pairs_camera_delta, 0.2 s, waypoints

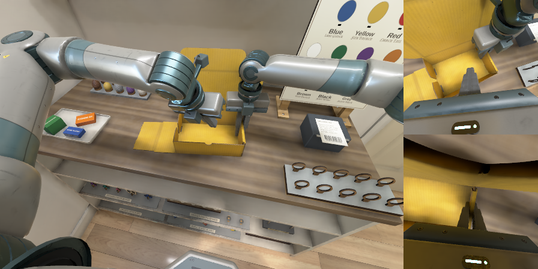R 143 -9 670, 0 67 75, 100 5 -5, 9. L 35 -37 561, 34 27 90, 91 16 -39, 0. Base. Head 13 48. Camera 521, 0 -66 -75

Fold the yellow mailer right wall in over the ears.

R: position x=+0 y=+2 z=+2 rotation rx=+0.0 ry=-0.1 rz=+0.0 grip=-2 | L: position x=+39 y=+10 z=-8 rotation rx=+8.5 ry=+7.8 rz=-0.2 | base forward=+0 left=+0 turn_left=+0.0
